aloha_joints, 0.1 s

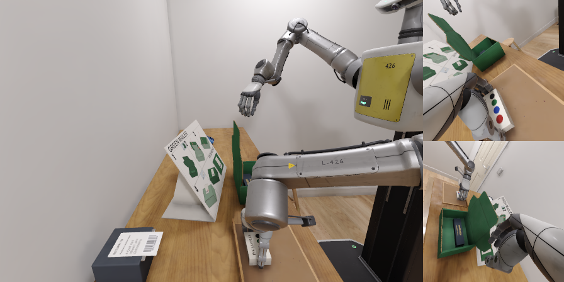R joints -49 146 32 126 41 -8 72, 562 -195 294, 9 0 -100, 70 71 6, 26, tips 15 29 134, 25 72 135, 6 72 135, -11 72 131. L joints 54 60 -67 79 118 -59 -76, 630 334 30, 0 0 -100, -1 100 0, 87, tips 10 0 134, 25 -102 136, 6 -103 135, -11 -103 132. Torso joints 767. Base. Camera 739 763 468, 1 -95 -31, -100 0 -4
[0.935, 1.051, -1.163, 1.376, 2.060, -1.033, -1.333, 0.84, 0.010, 0.000, 0.134, 0.025, -0.102, 0.136, 0.006, -0.103, 0.135, -0.011, -0.103, 0.132, -0.858, 2.549, 0.559, 2.202, 0.713, -0.134, 1.253, 0.25, 0.015, 0.029, 0.134, 0.025, 0.072, 0.135, 0.006, 0.072, 0.135, -0.011, 0.072, 0.131, 0.767, 0.000, 0.000, 0.000]

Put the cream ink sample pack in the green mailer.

[0.934, 1.053, -1.163, 1.377, 2.059, -1.032, -1.333, 0.71, 0.010, -0.006, 0.135, 0.024, -0.101, 0.136, 0.006, -0.104, 0.135, -0.011, -0.101, 0.132, -0.858, 2.549, 0.559, 2.202, 0.713, -0.134, 1.253, 0.25, 0.015, 0.030, 0.134, 0.025, 0.072, 0.135, 0.006, 0.072, 0.135, -0.011, 0.072, 0.131, 0.767, 0.000, 0.000, 0.000]
